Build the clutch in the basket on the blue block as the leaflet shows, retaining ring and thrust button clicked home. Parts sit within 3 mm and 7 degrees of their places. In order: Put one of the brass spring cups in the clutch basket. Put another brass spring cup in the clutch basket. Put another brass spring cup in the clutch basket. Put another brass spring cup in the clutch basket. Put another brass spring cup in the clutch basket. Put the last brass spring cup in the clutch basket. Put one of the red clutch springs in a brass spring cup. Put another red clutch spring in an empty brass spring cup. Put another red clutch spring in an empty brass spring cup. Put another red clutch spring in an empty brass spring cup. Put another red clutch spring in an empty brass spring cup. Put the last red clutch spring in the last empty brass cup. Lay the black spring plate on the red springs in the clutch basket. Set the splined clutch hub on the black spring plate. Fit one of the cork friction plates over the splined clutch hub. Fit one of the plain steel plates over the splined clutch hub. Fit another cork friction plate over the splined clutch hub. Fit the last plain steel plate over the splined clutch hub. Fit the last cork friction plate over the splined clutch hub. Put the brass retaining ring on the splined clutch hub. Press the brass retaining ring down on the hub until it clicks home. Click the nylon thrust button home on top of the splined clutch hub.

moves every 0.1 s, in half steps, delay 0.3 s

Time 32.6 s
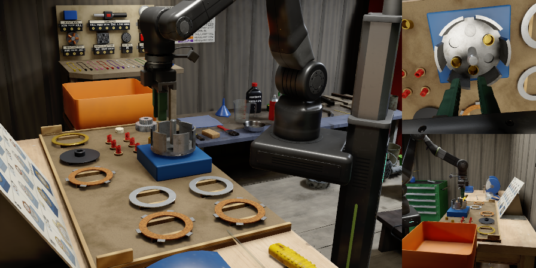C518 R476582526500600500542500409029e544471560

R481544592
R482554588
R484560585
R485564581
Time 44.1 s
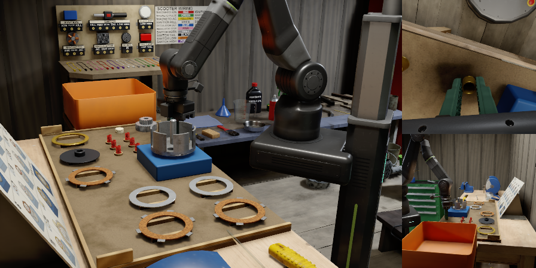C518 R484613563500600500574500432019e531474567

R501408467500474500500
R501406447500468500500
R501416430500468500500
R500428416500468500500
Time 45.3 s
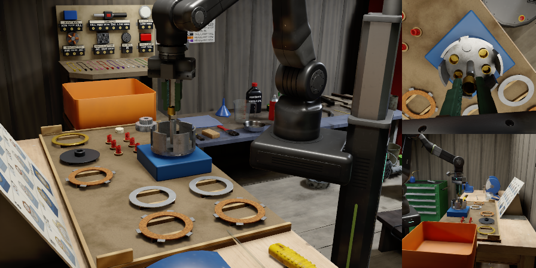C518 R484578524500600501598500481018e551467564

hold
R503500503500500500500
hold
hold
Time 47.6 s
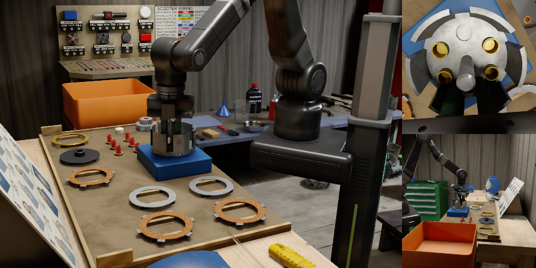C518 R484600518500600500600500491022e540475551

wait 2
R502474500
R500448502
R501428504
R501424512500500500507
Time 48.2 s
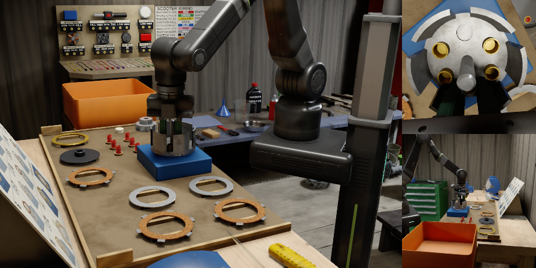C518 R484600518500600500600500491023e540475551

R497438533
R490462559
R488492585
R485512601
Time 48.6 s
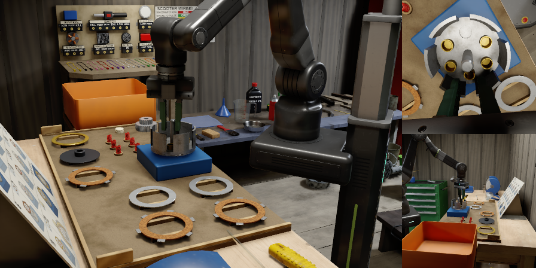C518 R484586518500600500600500491023e546471557

R485526608
R484534606
R486540603
R486544603
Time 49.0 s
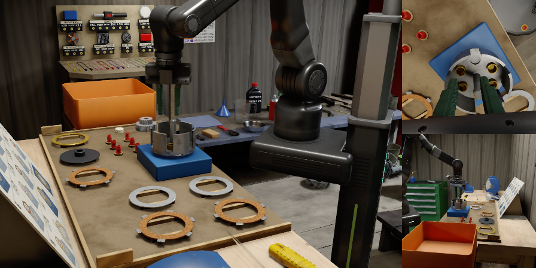C518 R481583535500600500600500491030e548468566

R485548601
R485550601
R487550599
R486548595
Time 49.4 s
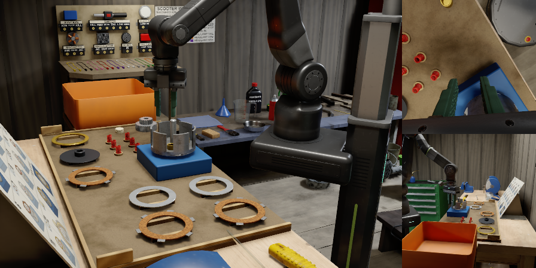C518 R478591557501600499600499491030e543468572

R488542578
R492532557
R498518529
hold
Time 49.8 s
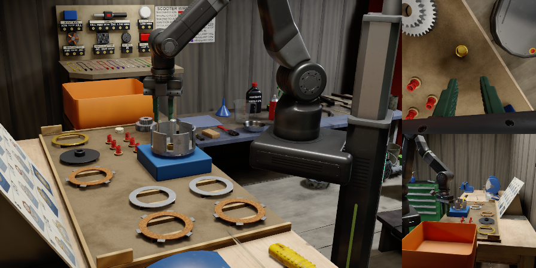C518 R474602578501600499600499491030e533472577

hold
hold
hold
R500498502
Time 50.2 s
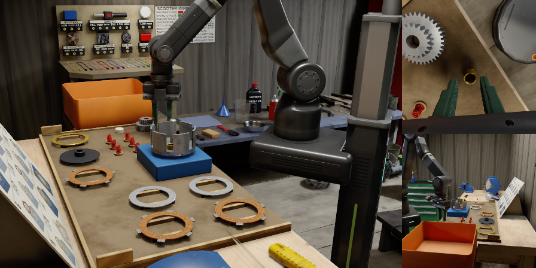C518 R473607586500600500600500491030e528474580

R502504502
R504516499
R503524497
R502522500
R502518502
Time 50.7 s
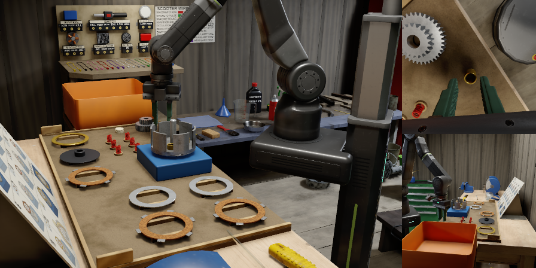C518 R473607586500600500600500491030e528474580

R502514502
R502510500
hold
hold
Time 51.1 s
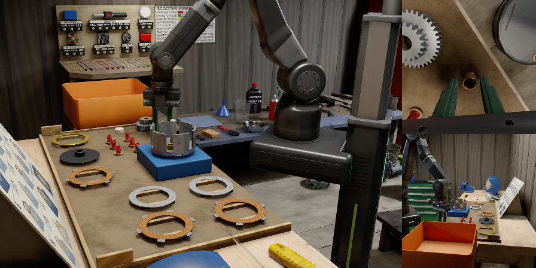C518 R473612586500600500600500491030e524476579

R502498502500500502485
hold
hold
hold
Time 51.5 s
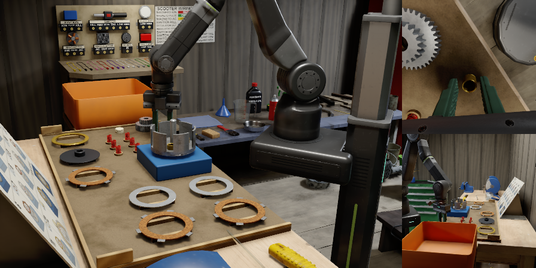C518 R473613585500600500600500491030e523477579

hold
hold
hold
R500498502500500500496
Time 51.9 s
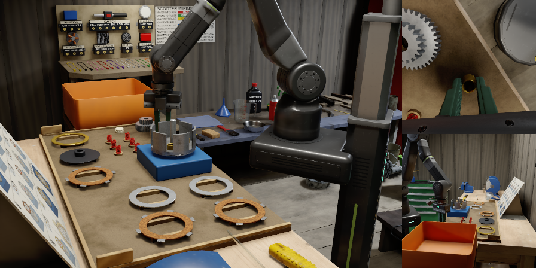C518 R473613585500600500600500491019e523476579

hold
R502500500
hold
hold
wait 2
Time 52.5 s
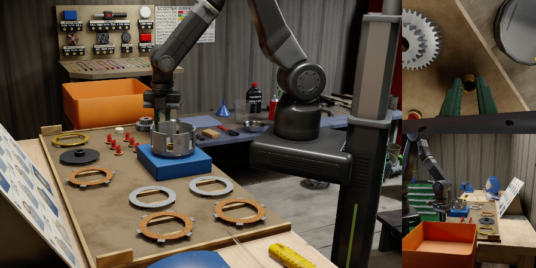C518 R473613585500600500600500491019e523477579

R504500501
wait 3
R502478500
R503456497500500500490
R508438480
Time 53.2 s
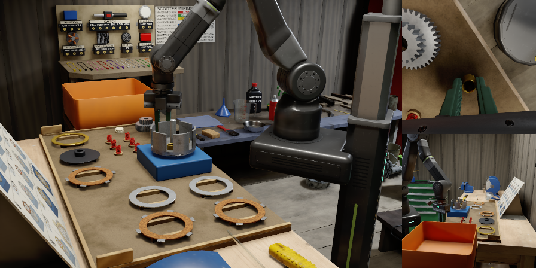C518 R474613585500600500600500491019e523476579

R512430461
R517432437
R520440422
R522448413
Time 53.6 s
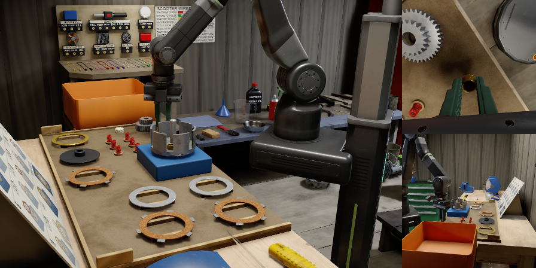C518 R474606584500600500600500491019e530473579

R524454411
R523462407
R522468405
R524474405
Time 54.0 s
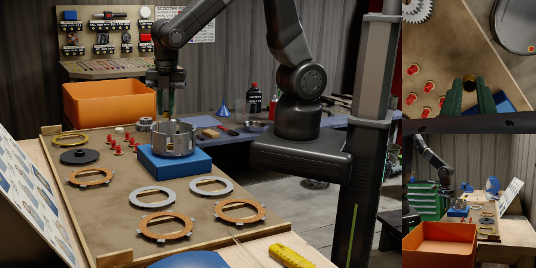C518 R478592568499600501600501491018e543468575

R525482407
R518490422
R515498446498500498500
R509500474
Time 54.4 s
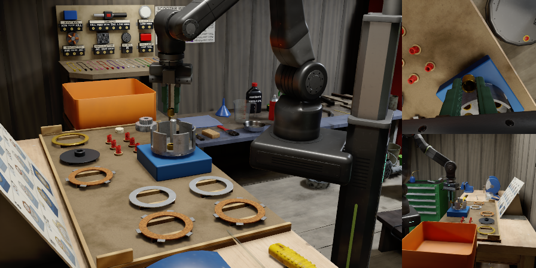C518 R483585547499600501600501491018e550466571

R503500493
hold
R500500502
hold
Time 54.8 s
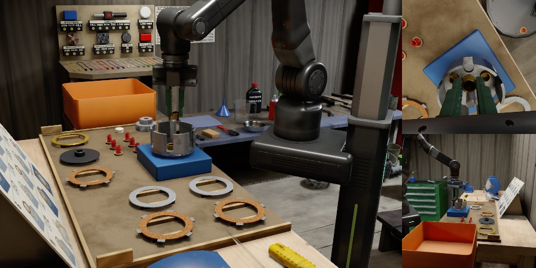C518 R486584535500600500600500491018e551467567

hold
R500520502
R500540502
R500548502
R500544502
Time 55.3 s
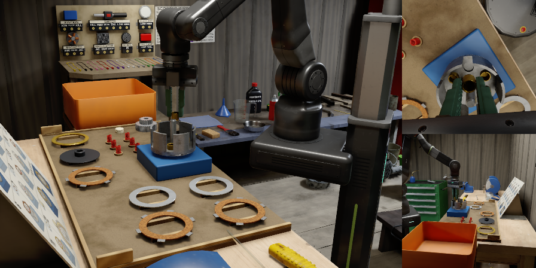C518 R486584535500600500600500491018e550467566

R502538502
R502532502
R500524502
R500518502
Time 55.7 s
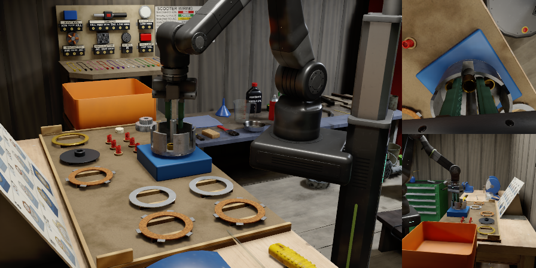C518 R486593535500600500600500491018e545469562

R502510502
hold
hold
hold
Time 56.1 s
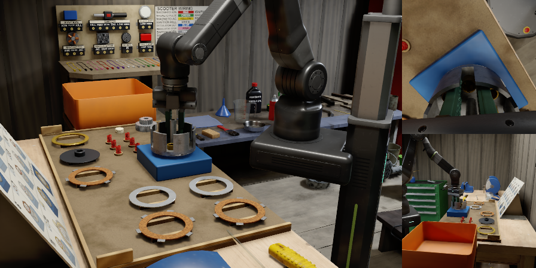C518 R486599535500600500600500491018e542471560

R500498502500500500510
R500498502500500500505
hold
R502500502
hold
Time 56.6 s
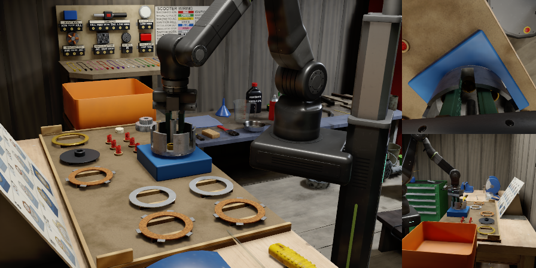C518 R486600535500600500600500491020e542471560

hold
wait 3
R500476502
R500452502
R500434502
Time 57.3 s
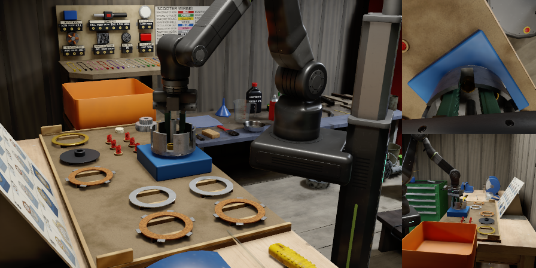C518 R486600535500600500600500491023e542472560

R495434503500500500503
R475450508
R452474513
R427502520
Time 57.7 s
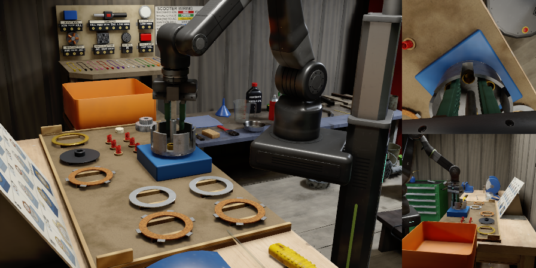C518 R486591535500600500600500491023e547469563

R409522526
R404538527
R407548524
R415558523
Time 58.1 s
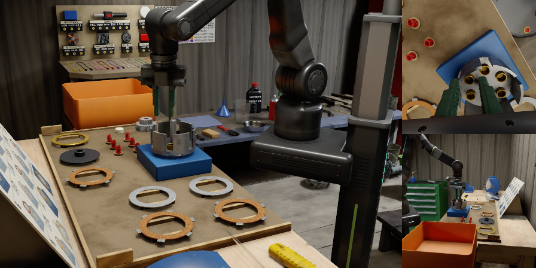C518 R476585537500600500600500491026e544469565

R423564521
R442558517
R462544512
R483522506
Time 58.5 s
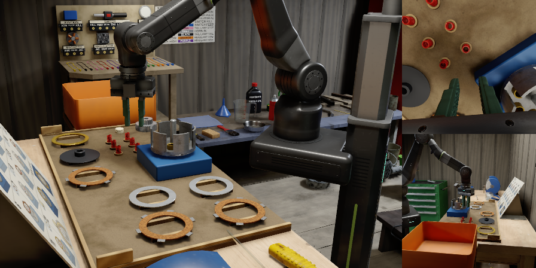C518 R456595542501600500600499491026e526479561

R497506503
hold
hold
hold
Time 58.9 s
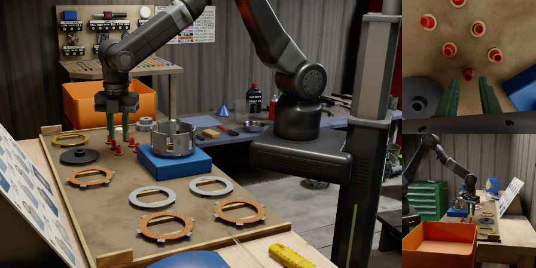C518 R446605545501600500600499491026e515486560

hold
hold
R502496502
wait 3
R500510502
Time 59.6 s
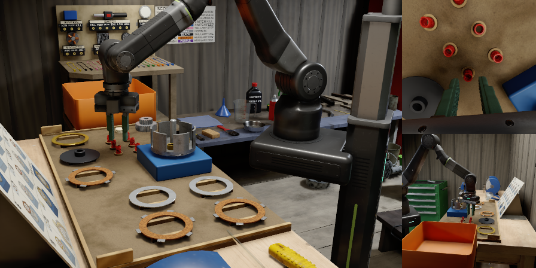C518 R446605545500600500600500491026e515486560

R499520504
R501522504
R502518502
R502514502
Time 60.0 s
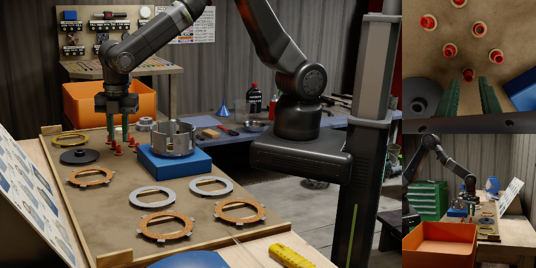C518 R446606545500600500600500491026e515487559

R502512502
hold
hold
R502498500500500500485
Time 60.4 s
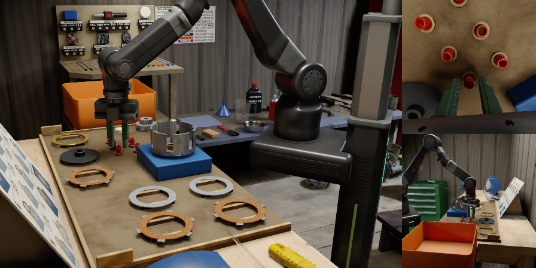C518 R446611545500600500600500491026e513489559

hold
hold
hold
hold
hold
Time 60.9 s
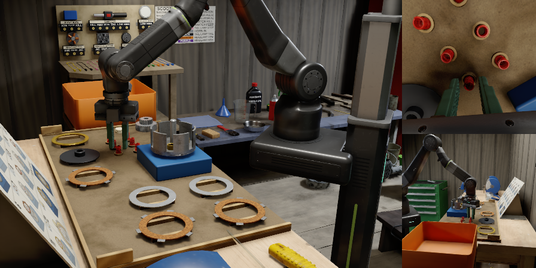C518 R446611545500600500600500491026e512489558

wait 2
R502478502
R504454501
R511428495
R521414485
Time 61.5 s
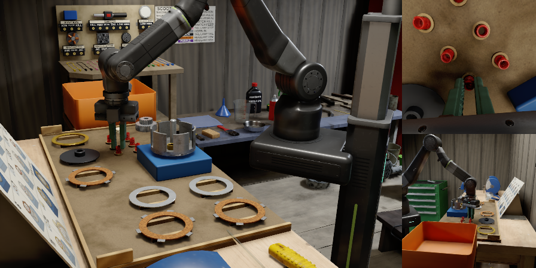C518 R446611545500600500600500491013e512489558

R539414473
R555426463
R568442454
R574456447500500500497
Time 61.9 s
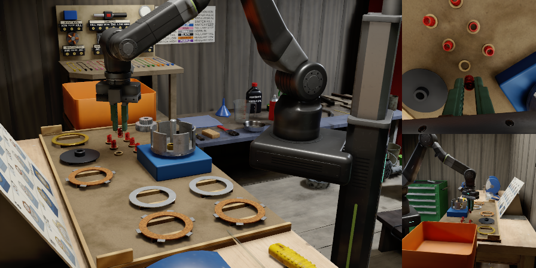C518 R449595543500600500600500491014e520483561

R580468444
R582476443
R582486443
R578494446
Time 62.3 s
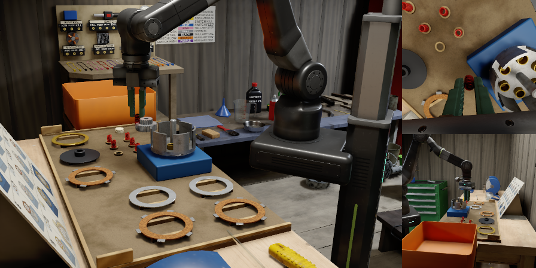C518 R463584532500600500600500491014e534475561

R564498455
R547502469
R523502485
R507500496
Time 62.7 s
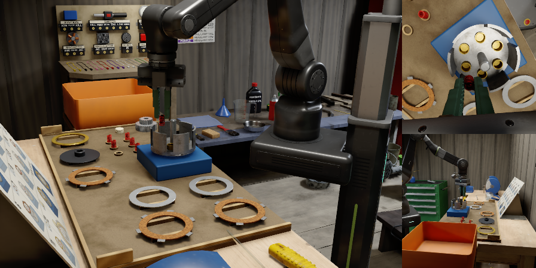C518 R480581520499600500600501491013e545470559

hold
hold
hold
hold
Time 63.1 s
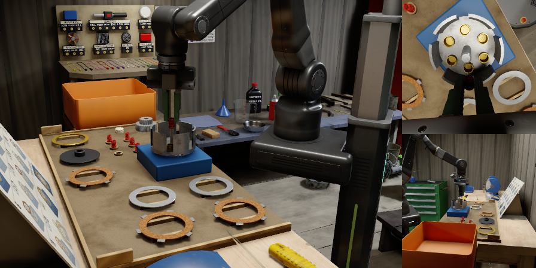C518 R484582517500600500600500491013e548470558

R498500502
hold
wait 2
R500518502
R500538502
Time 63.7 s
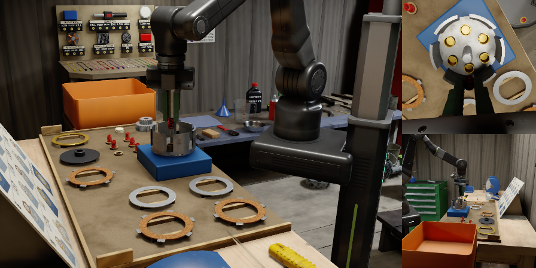C518 R484582517500600500600500491013e548470558

R500546502
R502544502
R502538502
R502532502
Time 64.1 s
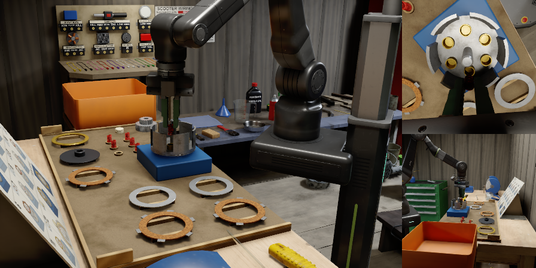C518 R484587517500600500600500491013e546471557

R500524502
R500516502
R500508502
hold
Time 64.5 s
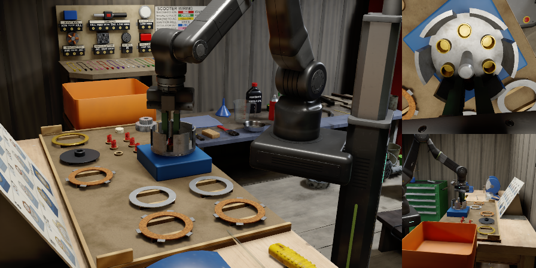C518 R484595517500600500600500491013e543473553

hold
hold
R502498502500500500505
hold
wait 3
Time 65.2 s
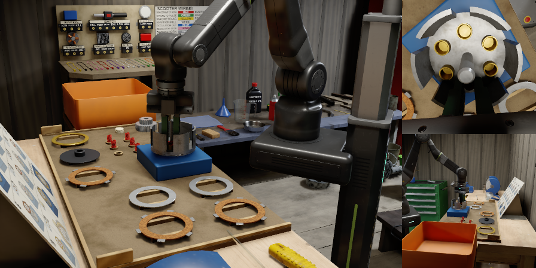C518 R484597517500600500600500491013e541474552

hold
R500476502
R500452502500500500508
R497432507
R493428514
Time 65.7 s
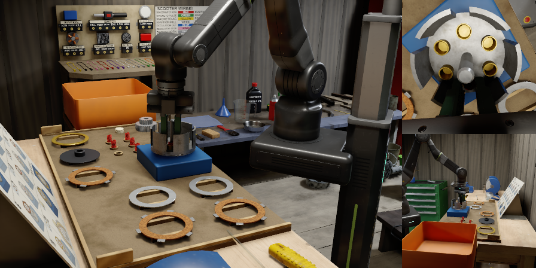C518 R484597517500600500600500491018e542474552

R479444533
R465470555
R450496572
R444518582
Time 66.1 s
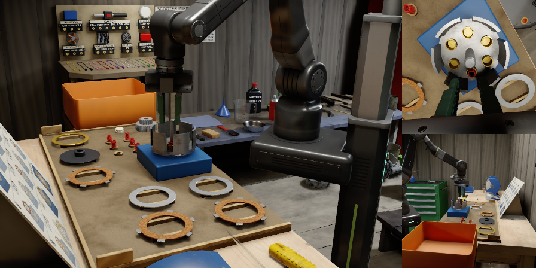C518 R483583519500600500600500491026e547470558

R443534586
R445542584
R448548581
R449554577
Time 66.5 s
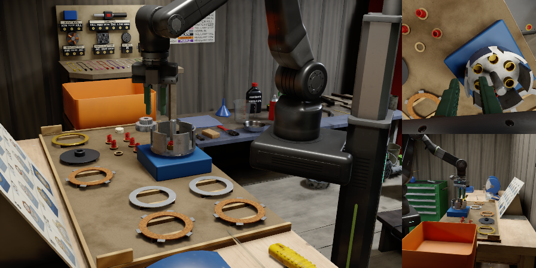C518 R472583535500600500600500491026e543470563

R451558574
R454560569
R465552555
R476540538
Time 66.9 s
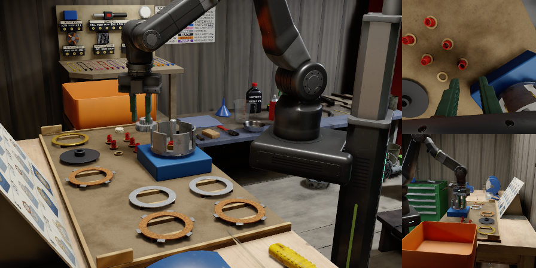C518 R460594552501600500600499491026e531475566

R490520521
hold
R502498502
hold
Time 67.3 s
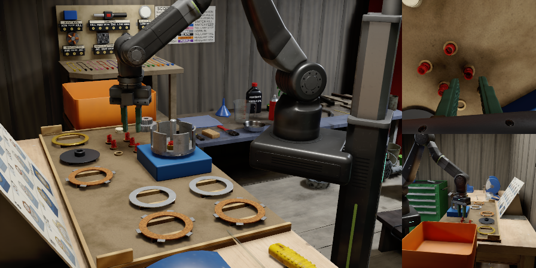C518 R453605562501600500600499491026e519481568

R502500500
R503508497
R503518497
R503522497
R502518500
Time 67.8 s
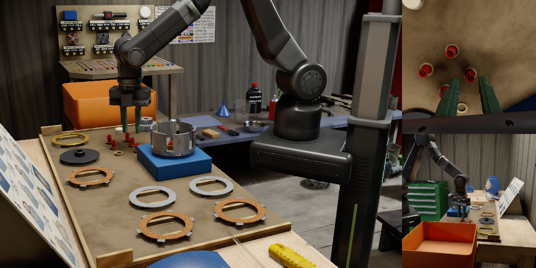C518 R453605562500600500600500491026e518481568

R502514502
R502510502
R502506502
hold
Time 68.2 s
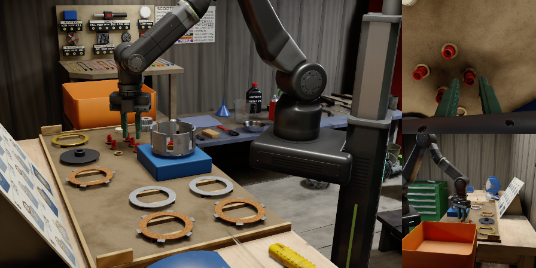C518 R453610562500600500600500491026e516483567

hold
R502498500498500500485
hold
hold
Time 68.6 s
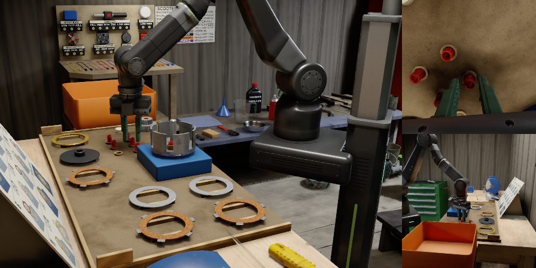C518 R453611562500600500600500491026e515484567

hold
hold
hold
R502498502
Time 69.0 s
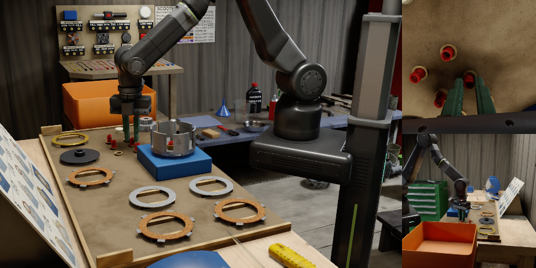C518 R453611562500600500600500491014e515484567

hold
R504496501
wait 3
R502476502
R506450499
R518426490
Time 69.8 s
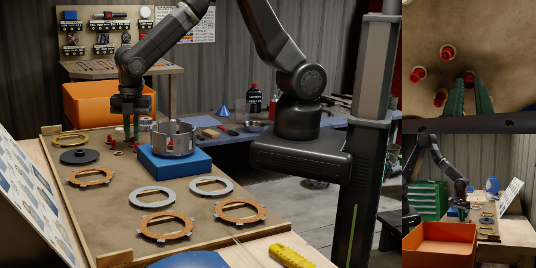C518 R453611562500600500600500491013e515484567

R532414477
R549416461
R563430449
R574444443
